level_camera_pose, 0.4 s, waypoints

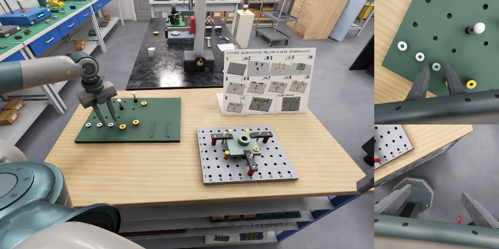R 429 345 127, 0 100 0, 86 0 -51, 128. L -341 519 540, 0 100 0, 74 0 67, 37. Base. Head 31 45. Camera 568, 0 71 71, 100 0 0
R607586282500600500586500449128 L415630385500600500574500567037 B500500500 E500500

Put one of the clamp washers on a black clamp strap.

L415633385
